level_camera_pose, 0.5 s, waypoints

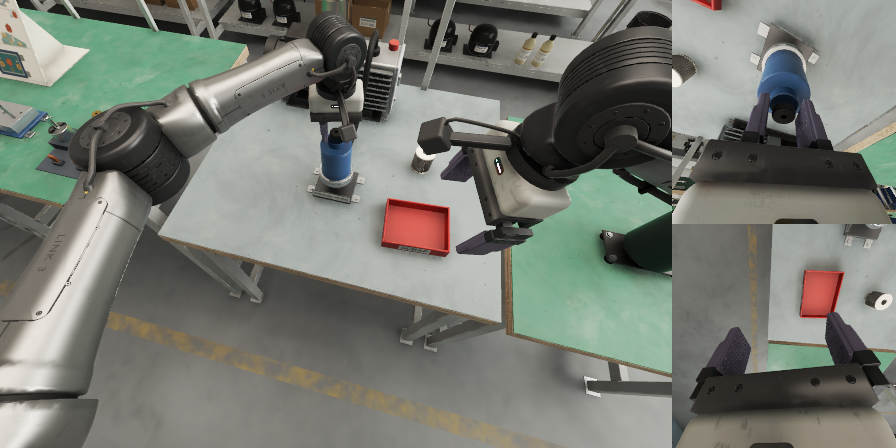R 165 310 187, -24 97 6, -3 -7 100, 94. L 0 433 444, 0 100 0, -100 0 -1, 35. Camera 620, 0 88 47, 100 0 0
R541578297476597506497493600094 L500608361500600500400500499035

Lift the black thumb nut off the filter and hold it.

L500608361500600500421500562002
